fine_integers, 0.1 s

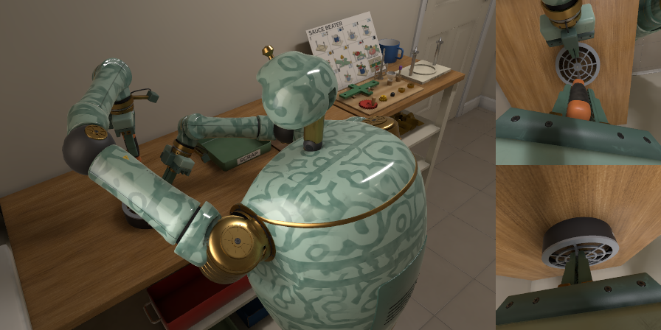R 577 112 63, 7 63 -77, -100 10 -1, 3. L 582 169 235, 0 -1 -100, -87 49 0, 29. Base. Camera -285 505 797, 61 -52 -59, -68 -73 -6
57738,11186,6252,-17243,18911,6077,280,58181,16903,23487,15789,-27082,79,2909,0,0,0

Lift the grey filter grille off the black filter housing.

57738,11272,6788,-17253,18904,6024,0,58012,19672,25422,11988,-28953,60,33,-7,-9,-3
